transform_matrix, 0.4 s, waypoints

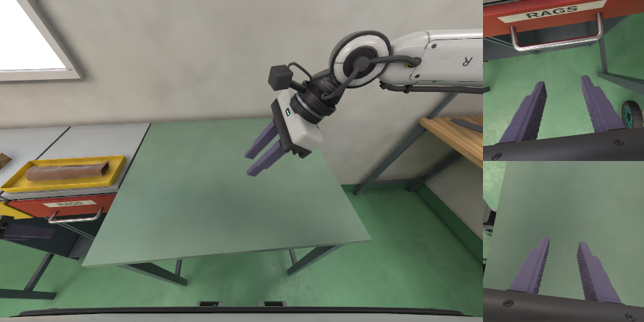R 408 -26 1020, 4 50 -87, 99 6 8, 41. L 301 589 831, 23 2 -97, 8 -100 0, 50. Base. Head 0 48. Camera 148 0 1315, 67 0 -74, 0 -100 0
right matrix: -0.095 0.995 0.043 0.408 0.864 0.061 0.499 -0.026 0.494 0.084 -0.865 1.020; gripper: 0.041
left matrix: 0.970 0.082 0.227 0.301 0.080 -0.997 0.021 0.589 0.228 -0.003 -0.974 0.831; gripper: 0.050
base: 0.000 0.000 0.000
head: -0.001 0.839

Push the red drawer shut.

right matrix: -0.094 0.995 0.040 0.408 0.857 0.060 0.511 -0.026 0.506 0.083 -0.859 1.020
left matrix: 0.946 0.074 0.315 0.296 0.078 -0.997 -0.001 0.584 0.314 0.025 -0.949 0.914; gripper: 0.063
